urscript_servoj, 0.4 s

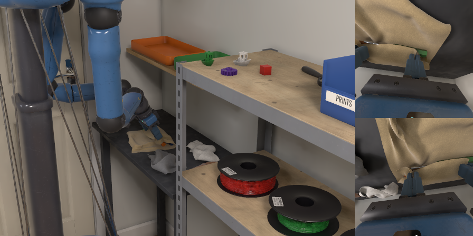R joints -50 -2 95 -22 -75 53, 405 43 43, 47 0 -88, 2 100 1, 4. L joints -11 -20 110 -4 -63 9, 411 165 42, 47 -3 -88, 5 100 -1, 3. Torso joints 723. Base. Camera -527 -1724 899, 47 81 -36, 86 -50 0
servoj([-0.8657, -0.0419, 1.6568, -0.3817, -1.3070, 0.9325]) # right
rq_move(243) # right
servoj([-0.1928, -0.3440, 1.9238, -0.0682, -1.0965, 0.1626]) # left
rq_move(247) # left
set_torso([0.723])
set_base([0.000, 0.000, 0.0000])

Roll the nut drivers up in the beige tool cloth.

servoj([-0.8523, -0.0600, 1.6753, -0.3834, -1.3173, 0.9260]) # right
rq_move(237) # right
servoj([-0.1525, -0.3515, 1.9292, -0.0610, -1.0959, 0.1250]) # left
rq_move(240) # left
